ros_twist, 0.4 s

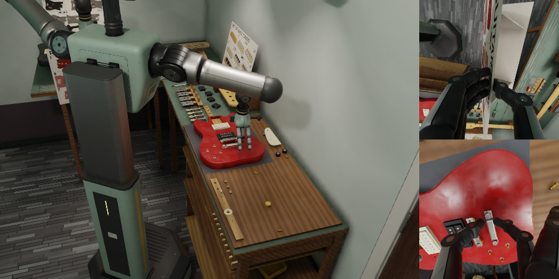R 349 -434 98, -1 -1 -100, -89 -46 1, 15, tips 0 -17 145, 23 103 129, 0 15 147, -23 102 129. L 434 413 402, 5 5 -100, 72 69 8, 0, tips 0 9 144, 23 -6 146, 0 -6 146, -23 -6 146. Base. Camera -1059 -747 1122, 77 26 -59, 33 -94 2

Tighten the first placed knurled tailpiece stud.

right_twist: {linear: {x: 0.001, y: -0.003, z: 0.001}, angular: {x: 0.00, y: -0.01, z: 1.20}}
right_gripper: {position: 0.000}
right_thumb: {thumb_x: 0.000, thumb_y: 0.016, thumb_z: 0.000}
right_index: {index_x: 0.000, index_y: 0.000, index_z: 0.000}
right_middle: {middle_x: 0.000, middle_y: -0.016, middle_z: 0.000}
right_ring: {ring_x: 0.000, ring_y: 0.000, ring_z: 0.000}
left_twist: {linear: {x: 0.000, y: 0.000, z: 0.000}, angular: {x: 0.00, y: 0.00, z: 0.00}}
left_gripper: {position: 0.000}
left_thumb: {thumb_x: 0.000, thumb_y: 0.000, thumb_z: 0.000}
left_index: {index_x: 0.000, index_y: 0.000, index_z: 0.000}
left_middle: {middle_x: 0.000, middle_y: 0.000, middle_z: 0.000}
left_ring: {ring_x: 0.000, ring_y: 0.000, ring_z: 0.000}
cmd_vel: {linear: {x: 0.000, y: 0.000}, angular: {z: 0.000}}
